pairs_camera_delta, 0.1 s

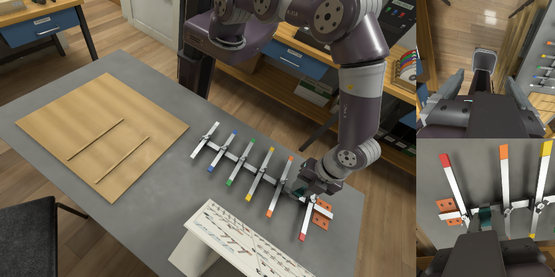R 284 155 600, -15 56 81, -85 -49 19, 25. L 429 -359 664, -16 56 81, -55 64 -54, 94. Base. Camera 593, 16 -56 -81

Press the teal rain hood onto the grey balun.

R: position x=-1 y=+3 z=+4 rotation rx=-0.1 ry=+0.0 rz=+0.0 grip=-25 | L: position x=+0 y=+0 z=+0 rotation rx=+0.0 ry=+0.0 rz=+0.0 | base forward=+0 left=+0 turn_left=+0.0
